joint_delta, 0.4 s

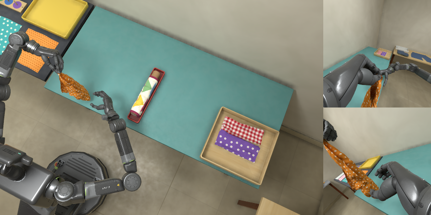R joints 77 55 -63 103 113 -26 38, 556 -86 204, -10 93 -34, 98 15 14, 46, tips 14 16 124, 21 77 126, 4 77 125, -12 77 122, -28 79 110. L joints 119 19 -67 36 140 -89 0, 567 57 437, -49 -60 -63, -64 74 -21, 0, tips 13 -41 124, 21 -49 125, 3 -49 127, -13 -47 122, -28 -49 109. Torso joints 186. Base. Camera 302 -620 1626, 25 11 -96, 43 -90 1

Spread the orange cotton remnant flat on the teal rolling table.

R500500500500500500500499t500500500i500500500m500500500r500500500l500499500 Lt503486495i500508496m501506497r500500500l500500500 B500500500
